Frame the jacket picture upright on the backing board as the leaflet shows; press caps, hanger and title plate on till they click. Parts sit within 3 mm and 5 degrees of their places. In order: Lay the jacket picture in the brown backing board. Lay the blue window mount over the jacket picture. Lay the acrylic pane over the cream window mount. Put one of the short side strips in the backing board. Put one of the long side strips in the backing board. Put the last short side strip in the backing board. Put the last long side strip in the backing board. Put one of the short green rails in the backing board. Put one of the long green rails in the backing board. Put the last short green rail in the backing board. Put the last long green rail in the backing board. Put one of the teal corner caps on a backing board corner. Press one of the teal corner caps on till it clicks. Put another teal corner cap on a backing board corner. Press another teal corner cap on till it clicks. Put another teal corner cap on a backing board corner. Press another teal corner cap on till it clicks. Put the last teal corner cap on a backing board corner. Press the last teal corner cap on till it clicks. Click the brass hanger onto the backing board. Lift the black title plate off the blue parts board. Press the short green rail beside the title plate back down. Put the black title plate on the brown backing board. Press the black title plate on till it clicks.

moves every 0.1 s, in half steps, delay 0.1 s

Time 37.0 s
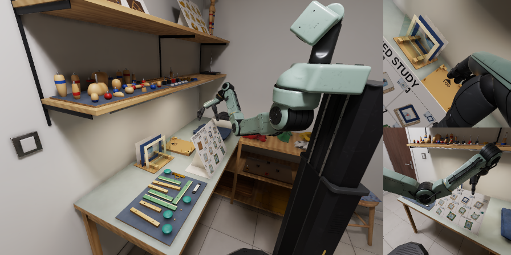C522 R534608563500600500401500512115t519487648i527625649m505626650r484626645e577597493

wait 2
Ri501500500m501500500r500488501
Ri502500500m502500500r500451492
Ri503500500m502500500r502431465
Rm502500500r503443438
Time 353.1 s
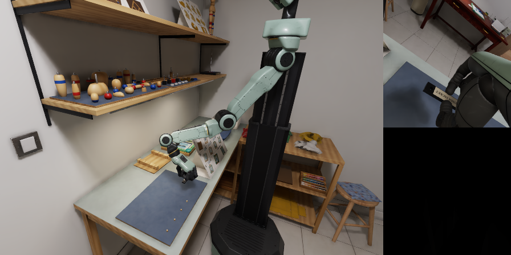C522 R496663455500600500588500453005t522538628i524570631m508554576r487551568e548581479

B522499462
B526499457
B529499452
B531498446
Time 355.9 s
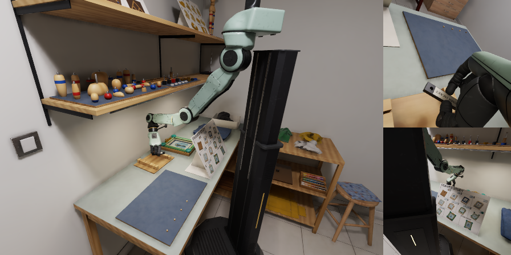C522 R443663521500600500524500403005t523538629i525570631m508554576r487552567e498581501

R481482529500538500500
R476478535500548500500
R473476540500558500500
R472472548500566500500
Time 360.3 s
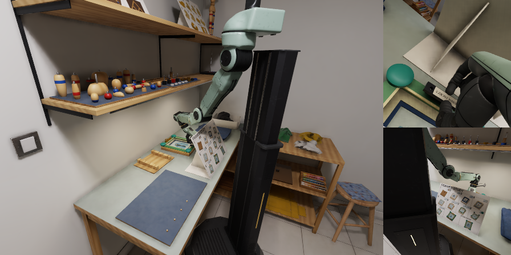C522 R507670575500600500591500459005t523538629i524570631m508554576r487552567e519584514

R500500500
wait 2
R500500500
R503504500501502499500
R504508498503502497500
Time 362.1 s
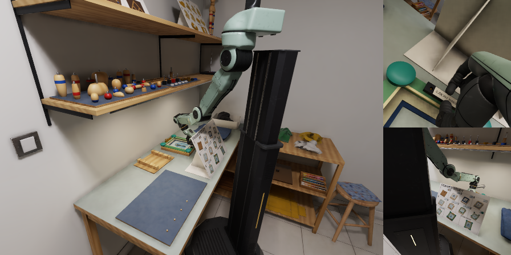C522 R508674575502600501591499459005t523538629i524570631m508554576r487552567e518583515

R500514500t502516493i503485491
R500518500t502518492i503483490
R500522500t502517493r500501500
R500526500t501517493i501484492m500500499
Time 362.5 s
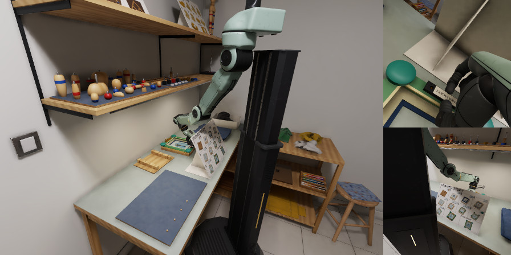C522 R508675575503600502591499459004t523539627i526570629m508554577r487551568e517582516

R501528499t501517493
R503528500
hold
R503524497
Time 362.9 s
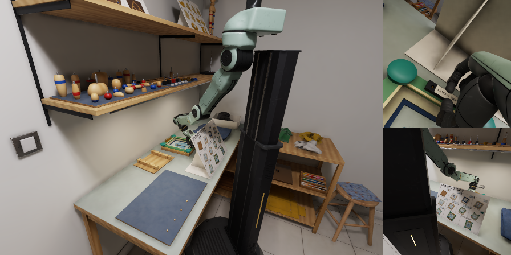C522 R507675575502600503591499458003t523540625i527570628m508554576r487552568e516581517

R503512497
R503500497
R501496499
R501494499499498499500
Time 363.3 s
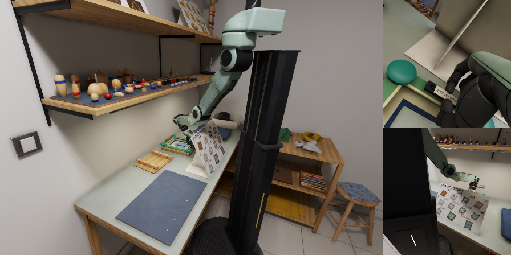C522 R507675575502600503591499458003t523540627i527570629m508554576r487552568e517583516

R501492499
R503492500
R503494500
hold
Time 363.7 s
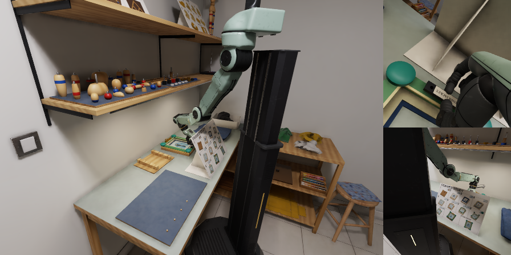C522 R507674575503600502591499459003t523540628i527570630m508554576r487552568e518583515

hold
R503502500t501513494i500487492
Rt500504498i499495498
R501500499t500499500i501500500
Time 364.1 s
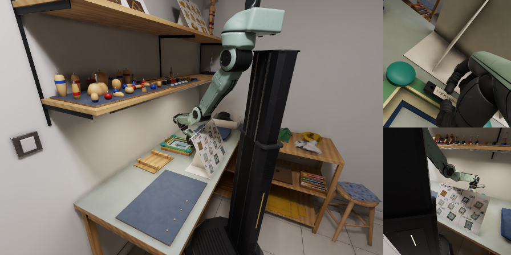C522 R508674575503600502591498459003t523539628i526570630m508554576r487552568e518583515

R501498499i501501500
R500492500i501501500
R500484500t500499499i501501499
R501480499t500497500i501502499
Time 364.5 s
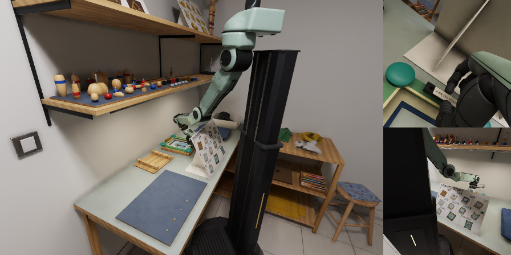C522 R508673575503600502591498459006t523538628i526572631m508554576r487552568e518584515

R503480497499500501500t500493501i499508500m500499504r500499503
R513482495492500503500t499490501i497511500m500500507r500499506
R525486494483500506500t500490501i497512500m500500507r500499506
R532492492480500509500t499491503i497510500m500500507r500499506
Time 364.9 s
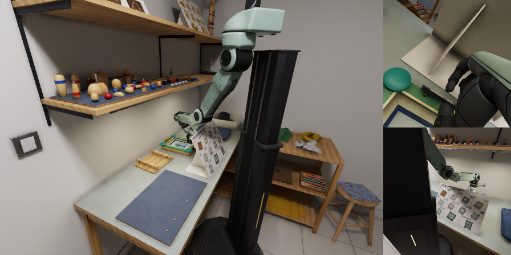C522 R509668574501600499591498459017t523530629i526580631m508553580r487551571e520586513

R531498491480500509500t496491508i496510505m500499506r500498505
R527502492485500508500t496494508i497508508m500499505r500498504
R518502492489500506500t498497504i498505506r500499503
R510506495493500502500
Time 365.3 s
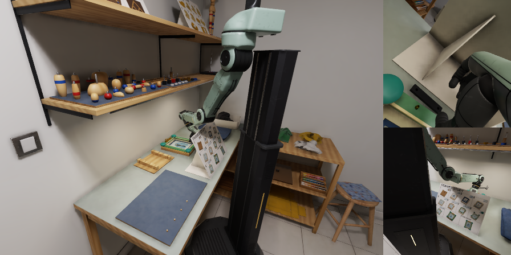C522 R515668572495599486591499459035t519519636i521593636m508552588r487549578e524586515

R503510500
R499512501
R500514500t501499500
R500512500
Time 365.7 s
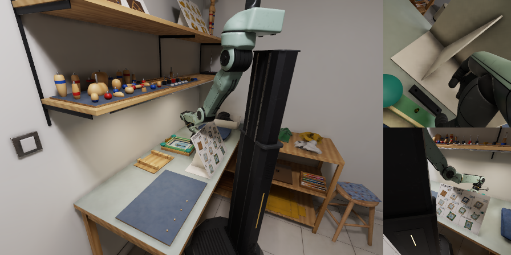C522 R516670571494598483591498459036t519518637i520595638m508552589r487549580e524585517

R500510500
R500510500
R500512500
R501514499
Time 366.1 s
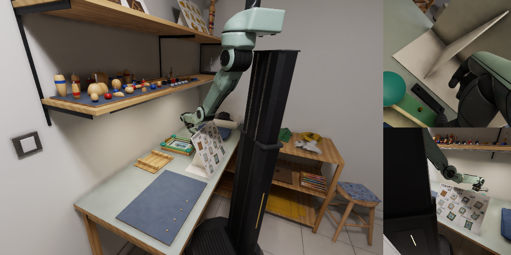C522 R516672572494598483591498459037t520518636i520595638m508552589r487549580e524584518

R501516496
R501516496t502498502
R501512496
R503490494t503497503
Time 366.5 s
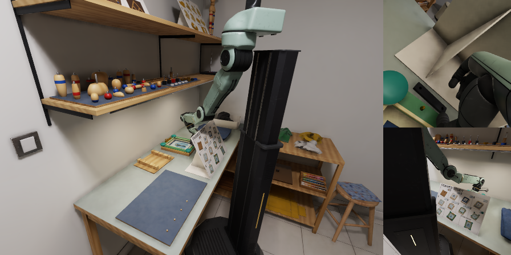C522 R516673572493598484591500459035t518520635i520595638m508552589r487549580e524584518

R503470494
R501472499
R501488499t500500499
Rt499501499
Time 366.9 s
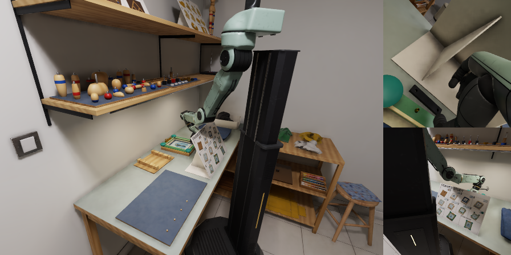C522 R516668572494598483591499459038t521517638i520595638m508552589r487549580e525586516

hold
R497500500t499499503i499501503
R492496503t499496508i499503508
R486494506t500494510i500508511
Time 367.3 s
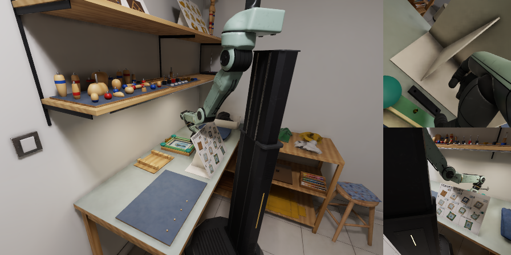C522 R516668572494598483591498459038t520517638i520596639m508552589r487549580e525585516

R479490511501500501500t499492507i500506507
R471488514502500504500t497491504i500510503
R464484515503500506500t499489502i500510501
R458480518504500507500t501488500i500512500
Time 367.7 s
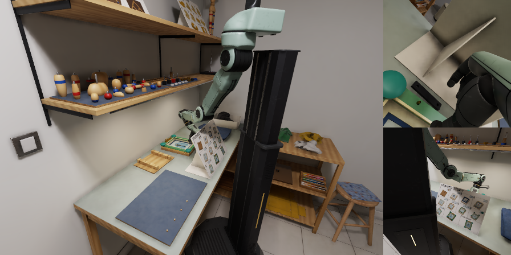C522 R511666574493598483591500459052t518507648i519605650m508552589r487549580e522583518

R450474518505500510500t502488500i500508500
R444472519505498513500t501488499i500509499
R440470517506496514500i500507499
R438470513506494514500
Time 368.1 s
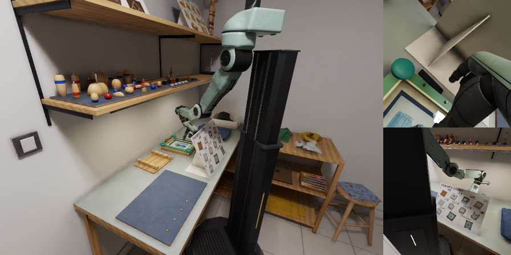C522 R500661578486598487591507460076t519491649i519620650m508552589r487549580e518580521

R437470509506494514500
R435472510506492514500
R435478510506492514500
R437482509506492514500
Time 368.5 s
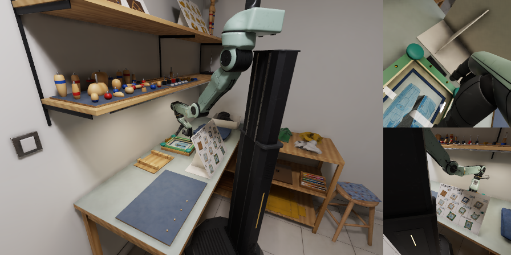C522 R486654580477597490592519465081t519488648i519623649m508552589r487549580e514578521

R442486509505492513500
R448488509503494511500
R456490508503496508500
R466494507503496508500
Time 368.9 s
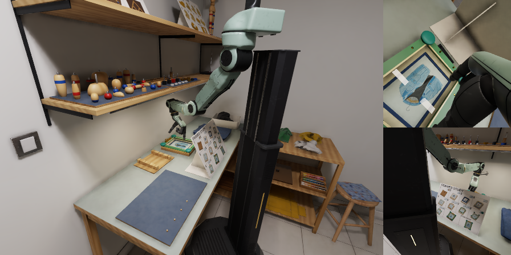C522 R472651582469595492592528471081t519488648i519623649m508552589r487549580e509575522

R473496505502496507500
R482496502502498504500
R492498500
R497500500
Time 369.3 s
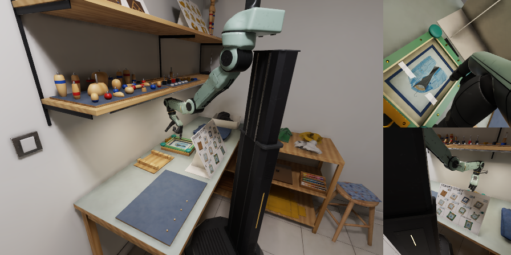C522 R466650584465593493591532474081t519488648i519623649m508552589r487549580e507573523

hold
hold
hold
B500500496
B500500490
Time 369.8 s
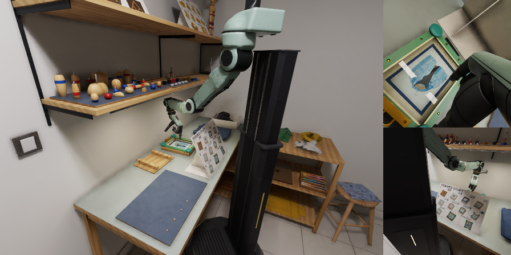C522 R465650584464593493591533474081t519488648i519623649m508552589r487549580e507573523

B500500483
B500500476
R501500501 B500500469
B500500463
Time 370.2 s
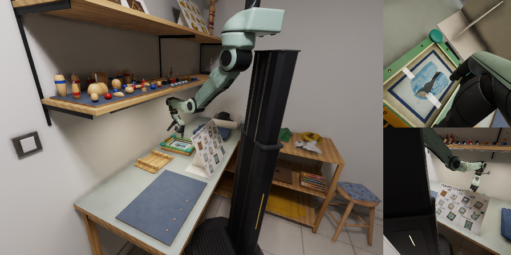C522 R471650588464593495590533470081t519488648i519623649m508552589r487549580e509573526

R503500500 B500500458
R503500500 B500500453
B500500448
B500500443
